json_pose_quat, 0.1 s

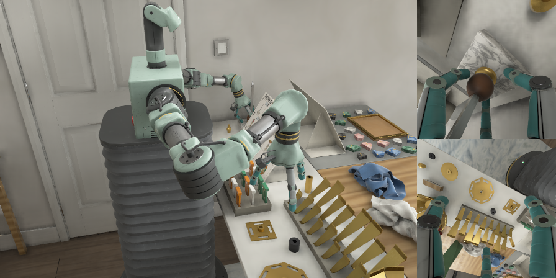R 336 -451 372, 0 0 -100, 0 100 0, 142, tips 0 -82 147, 71 41 147, -71 41 147. L 509 606 61, 36 -12 -93, -88 29 -38, 67, tips 0 44 147, 35 -22 146, -34 -22 146. Base. Camera 40 -1212 969, 11 87 -49, 99 -14 -3
{"right": {"position": [0.336, -0.451, 0.372], "rotation": [0.001, 0.001, 1.000, 0.001], "gripper": 0.142, "thumb": [0.000, -0.082, 0.147], "index": [0.071, 0.041, 0.147], "middle": [-0.071, 0.041, 0.147]}, "left": {"position": [0.509, 0.606, 0.061], "rotation": [0.111, -0.576, 0.794, -0.156], "gripper": 0.067, "thumb": [0.000, 0.044, 0.147], "index": [0.035, -0.022, 0.146], "middle": [-0.034, -0.022, 0.146]}, "base": [0.000, 0.000, 0.000]}

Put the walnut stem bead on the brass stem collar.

{"right": {"rotation": [0.002, 0.001, 1.000, 0.001]}, "left": {"position": [0.509, 0.606, 0.060], "rotation": [0.111, -0.576, 0.795, -0.156], "gripper": 0.071, "thumb": [0.000, 0.043, 0.147], "index": [0.037, -0.022, 0.146], "middle": [-0.038, -0.022, 0.146]}}
